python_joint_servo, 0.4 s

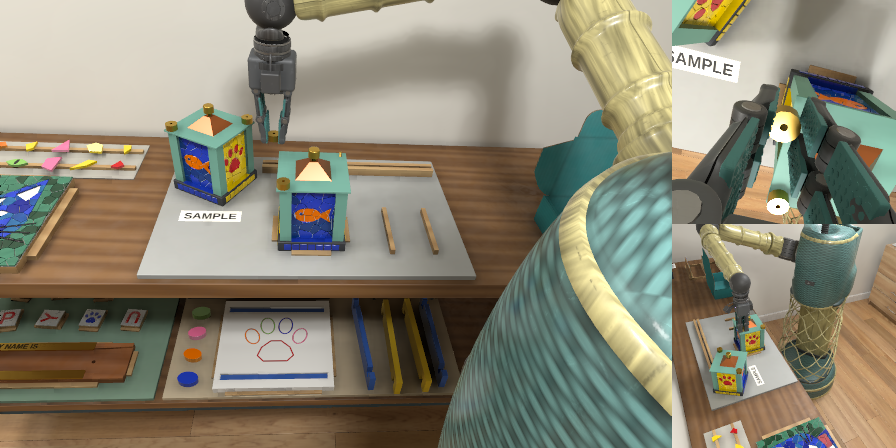R joints 117 37 65 100 110 80 -81, 755 -131 1068, 0 0 -100, -68 -74 0, 20. Torso joints 637. Camera 102 356 1512, 53 -56 -64, -68 -73 7
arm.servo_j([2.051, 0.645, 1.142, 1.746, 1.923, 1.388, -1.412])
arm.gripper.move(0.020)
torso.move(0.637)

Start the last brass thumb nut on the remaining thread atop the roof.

arm.servo_j([2.040, 0.777, 1.196, 1.855, 1.876, 1.450, -2.176])
arm.gripper.move(0.000)
